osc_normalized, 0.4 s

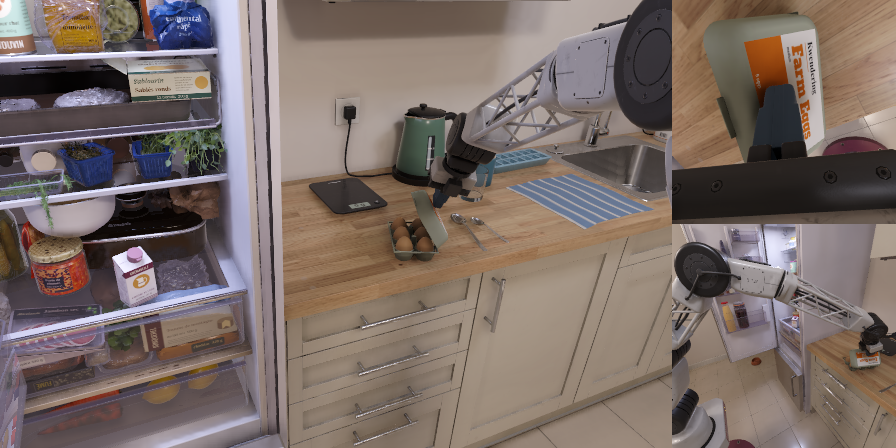R 964 -289 1043, 40 7 -91, -38 -89 -24, 0. Camera 52 398 1549, 81 -37 -46, -40 -91 3

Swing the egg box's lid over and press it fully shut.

[0.135, 0.332, -0.165, -0.314, 0.026, -0.017, 0.99]
